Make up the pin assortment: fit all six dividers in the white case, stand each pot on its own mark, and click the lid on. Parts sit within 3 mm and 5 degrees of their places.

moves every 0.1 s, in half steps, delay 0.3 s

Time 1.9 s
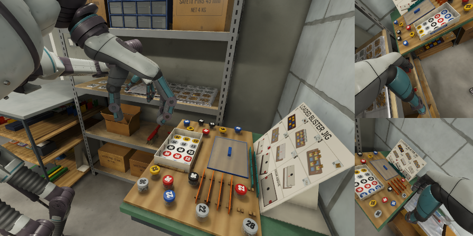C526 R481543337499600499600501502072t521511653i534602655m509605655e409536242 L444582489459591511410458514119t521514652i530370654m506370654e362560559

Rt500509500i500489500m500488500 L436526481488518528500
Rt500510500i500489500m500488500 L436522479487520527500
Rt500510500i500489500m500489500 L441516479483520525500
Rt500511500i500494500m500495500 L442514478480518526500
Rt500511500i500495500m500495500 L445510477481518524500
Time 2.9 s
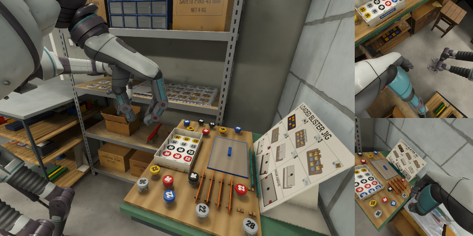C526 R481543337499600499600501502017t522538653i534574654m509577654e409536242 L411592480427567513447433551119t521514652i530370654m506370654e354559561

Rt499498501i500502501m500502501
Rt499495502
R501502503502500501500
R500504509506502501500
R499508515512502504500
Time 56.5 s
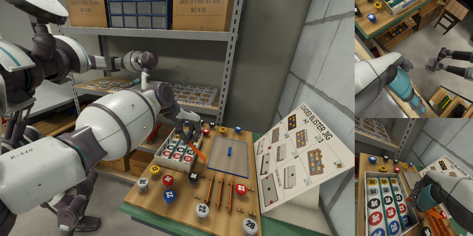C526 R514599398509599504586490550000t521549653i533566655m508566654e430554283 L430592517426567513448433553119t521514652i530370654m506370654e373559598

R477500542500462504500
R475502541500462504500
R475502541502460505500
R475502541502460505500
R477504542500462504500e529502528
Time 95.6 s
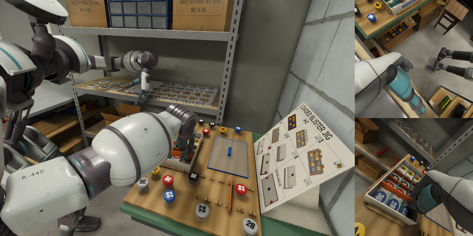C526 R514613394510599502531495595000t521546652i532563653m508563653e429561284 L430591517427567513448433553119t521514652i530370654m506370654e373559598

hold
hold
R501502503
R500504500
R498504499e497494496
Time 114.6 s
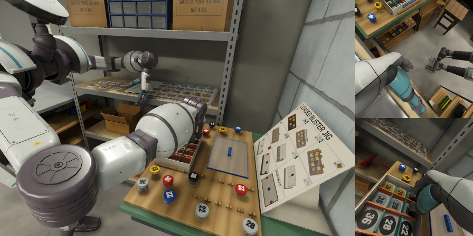C526 R526614428502599510542490590015t521540653i534576655m509576654e450565307 L430592517426567513448433553119t521514652i530370654m506370654e373559598

R500482500
hold
R500500500
hold
hold
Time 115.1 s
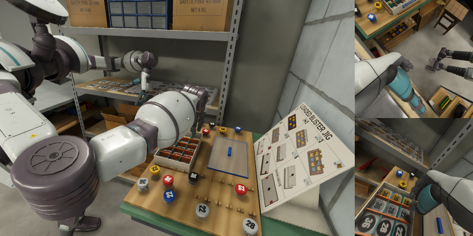C526 R526604428502599510542490590015t521540653i534576655m509576654e451560306 L430592517426567513448433553119t521514652i530370654m506370654e373559598

hold
Rt500498501i500502501
Rt500487502i499516503m499491493
Rt499468503i496534503m498478471
Rt500455499i493542499m498481453
Rt501462498i489537495m500491452
Rt501474496i493522495m501498471
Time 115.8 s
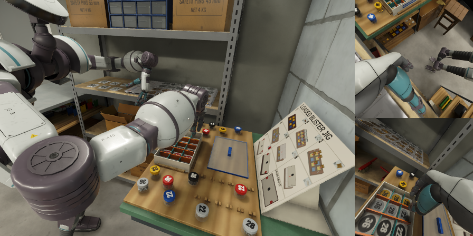C526 R526604428502599510542490590023t521534655i533585657m509570650e451560306 L430592517426567513448433553119t521514652i530370654m506370654e373559598

Ri495510497m501498488
Rm501499494
hold
R500500487t500504501i499497501
R501500462500502500500t500507501i499494501
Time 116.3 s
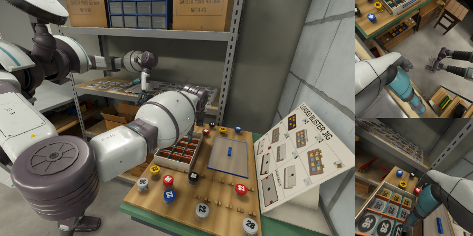C526 R526604428502599510542490590083t522487652i523629653m508553597e451560306 L430592517426567513448433553119t521514652i530370654m506370654e373559598

R504500430500506500500t500510501i500491501
R505498404499514502500t500511500i500490500e453490438
R504498388498520504500t500511500i500490500e445484432
R503498383498524504500t500511500i500490500e442482433
R503500383498524504500t500511500i500489500e437482433
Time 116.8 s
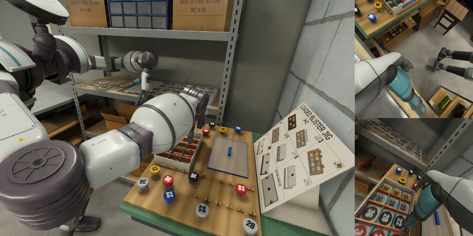C526 R526604419502599510544490589071t522496653i522620654m509554594e448560302 L430592518426567512448433553119t521514652i530370654m506370654e373559598

R505500382498526504500t500511500i500489500
R504498384496526503500t500511500i500489500
R504500384496526504500t500510500i500489500
R505500382496526504500t499510500i500489500e441480453
R506498380498528504500t500509500i501489500e442478455
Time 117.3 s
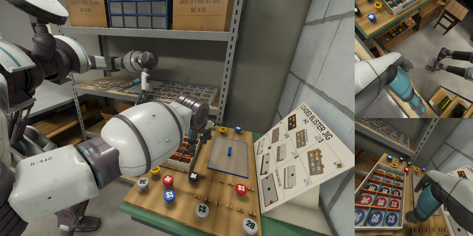C526 R526603390502600508562493578046t522512653i522604654m509554594e433556286 L430592517426567512448433553119t521514652i530370654m506370654e372559598

R505498382498528504500t500509500i501489500e441476457
R503500383496526503500t500509500i501489500
R504498384496526503500t500509500i501490500
R504500386496524504500t500509500i500496500
R504498394496522503500t500504500i500497500
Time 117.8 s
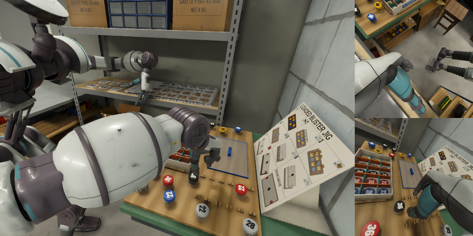C526 R527603360500600506579497561024t521526653i522587654m509554593e417552274 L430592517426567512448433553119t521514652i530370654m506370654e373559598

R504500406496516503500t500504500
R503502423499510502500t500502499i500497499m500500499
R504500439499506502500t501509498i502490498m500500497e479488489
R501498458t500501500i500500501m500500499
R501498480t500507499i500496499m500500498
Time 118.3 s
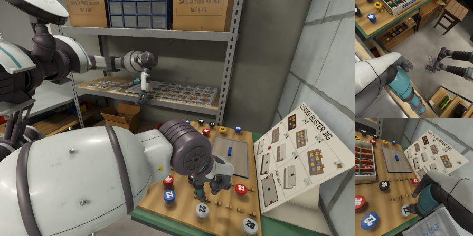C526 R527603333498600504589500546011t522535653i523580655m509554593e405549267 L430592517426567512448433553119t521514652i530370654m506370654e373559598

Rt499497501i499505501m500500502
hold
hold
R493512514
R486524529
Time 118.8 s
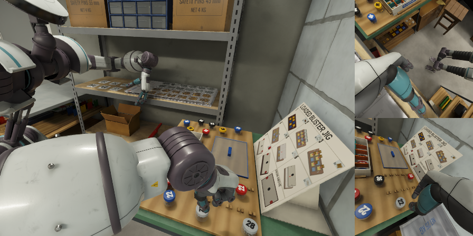C526 R527603326498600504590500544004t522540653i524576654m509554592e402547266 L430592517426567512448433553119t521514652i530370654m506370654e373559598

R483536534
R486536529
R491534518
R496528509
R498516504
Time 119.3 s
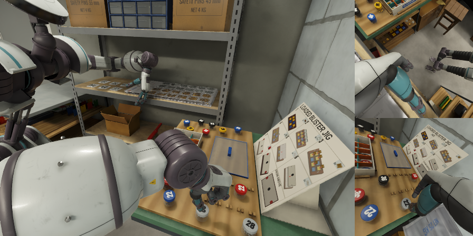C526 R525608331498600503590501544008t521538653i523579655m509554593e402548266 L430592517426567513448433553119t521514652i530370654m506370654e373559598

hold
R500500500
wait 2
R500502500
R500504500
R500504500
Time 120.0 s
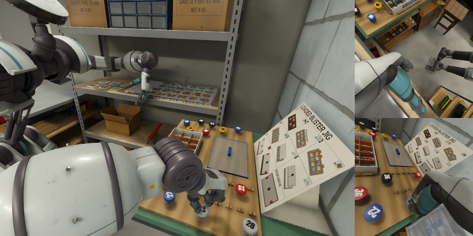C526 R524613333498600503590500544008t521538653i523579655m509554593e402550266 L430592517426567513448433553119t521514652i530370654m506370654e373559598

hold
R500502500
hold
hold
R500504500
R500506500t501499500
hold
R500506500
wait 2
Rt500498501
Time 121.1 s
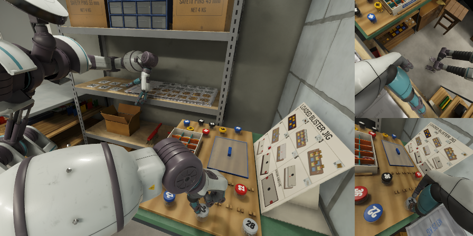C526 R524613333498600503590500544008t521538653i523579655m509554593e402550266 L430592517427567513448433553119t521514652i530370654m506370654e373559598

hold
hold
R500502500
Ri500501501
R500502500
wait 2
Ri500499500
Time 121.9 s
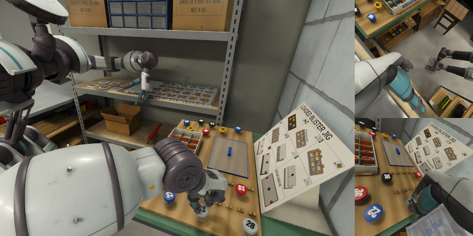C526 R524613333498600503590501544009t521537654i523579655m509554593e402550266 L430592517426567512448433553119t521514652i530370654m506370654e373559598

Rt500502500i500497500
Rt500506500
Ri500498499
Rt500506499
Rt500506499
Rt501504498i501495499m500500499
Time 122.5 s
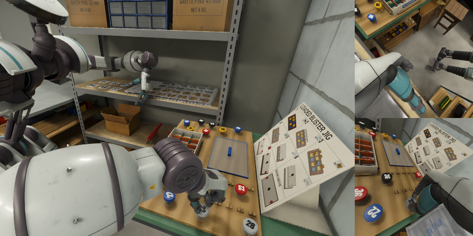C526 R524613333498600503590501544006t521539654i523578656m509554593e402550266 L430592517426567513448433553119t521514652i530370654m506370654e373559598

Rt501506498i501492498m500500497
Rt501509497i502488497m500499496
Rm500499496
Rm500500496
Rm500500496
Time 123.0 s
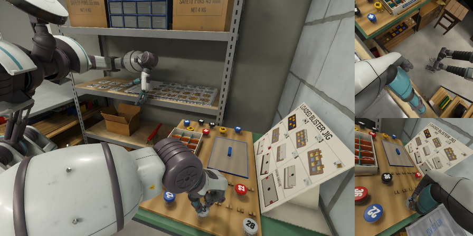C526 R524613333498600503590500544003t522542653i524576655m509554592e402550266 L430592517426567513448433553119t521514652i530370654m506370654e373559598

R500502500500500500500m500500496
R500500500
R500486500m500500496
R499468502
R499440506m500500496
